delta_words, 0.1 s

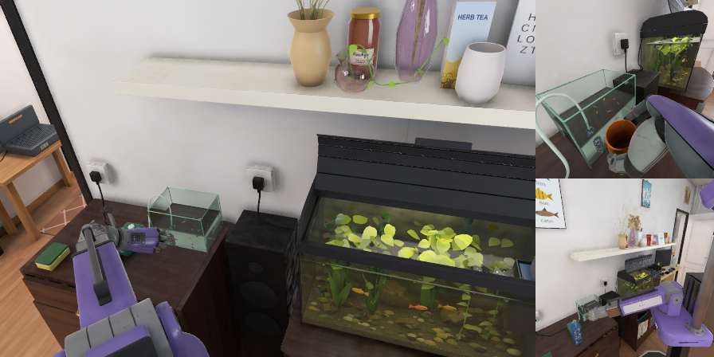R -420 882 951, 0 75 67, 100 0 0, 46, tips 16 13 123, 21 72 123, 4 75 123, -12 70 120, -27 70 108. Camera 980, -4 58 82, 100 6 0

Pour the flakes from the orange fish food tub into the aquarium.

R right 12 up 21 near 9 tipaway 0 close 15t500507499i500493499m500498499r500498500l499501500
